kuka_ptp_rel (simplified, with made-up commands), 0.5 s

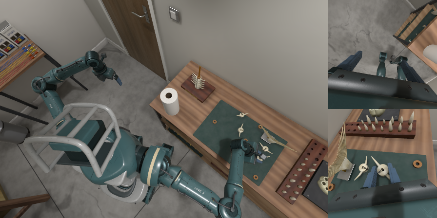R joints 99 109 -118 105 -147 78 104, 248 -711 53, -3 -73 -68, -100 5 -1, 31. L joints 118 50 -98 106 112 -98 57, 418 214 252, 0 0 -100, 0 -100 0, 110. Torso joints 250. Base. Camera 63 -352 1032, 31 24 -92, 30 -94 -14

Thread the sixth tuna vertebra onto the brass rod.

R: PTP_REL {A1 0.97, A2 0.60, A3 9.08, A4 11.45, A5 1.83, A6 2.09, A7 -12.79}
R: GRIP(26.1)
